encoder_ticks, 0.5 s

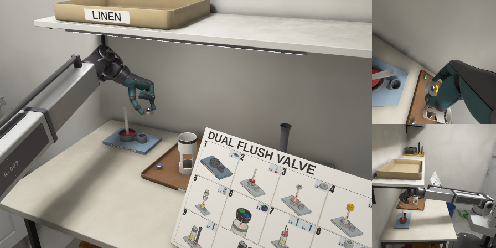R joints -33 101 232 -40 -81 26, 747 303 158, 0 -44 -90, 100 -4 1, 14, tips 15 23 122, 16 72 123, 7 32 70, -8 28 64, -16 31 57. Torso joints 508. Base. Camera 119 -657 661, 57 69 -44, 76 -65 -1
1673,3197,232,1591,1128,2339,14,15,23,122,16,72,123,7,32,70,-8,28,64,-16,31,57,508,0,0,2048

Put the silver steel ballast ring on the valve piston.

1606,3211,241,1582,1084,2368,0,15,35,119,16,60,121,7,33,70,-8,28,63,-16,31,58,508,0,0,2048
